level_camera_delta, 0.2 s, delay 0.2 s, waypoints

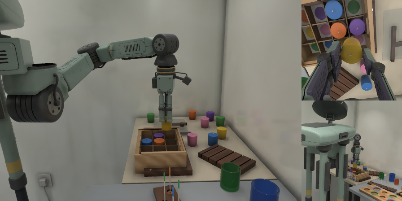R 48 249 711, 0 100 0, 18 0 98, 37. Base. Camera 386, -1 26 97, 100 4 0

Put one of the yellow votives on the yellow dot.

R515508474500504499494 B500500500
